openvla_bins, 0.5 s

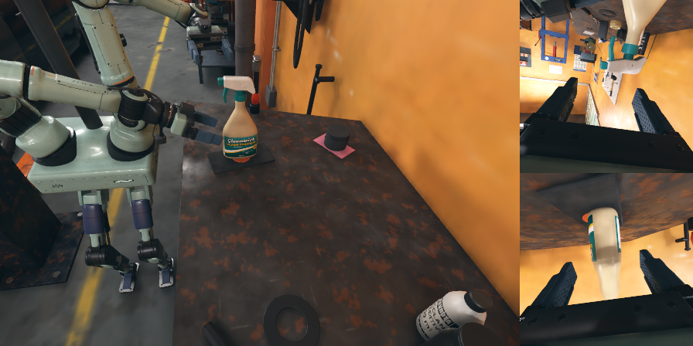R -131 -125 778, 85 22 48, -26 -62 74, 94. L -126 -320 726, 36 77 -52, 93 -21 31, 82. Camera 559, 6 -72 -69

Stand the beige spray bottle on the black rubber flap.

118 126 122 128 128 128 255 128 127 128 128 128 128 222
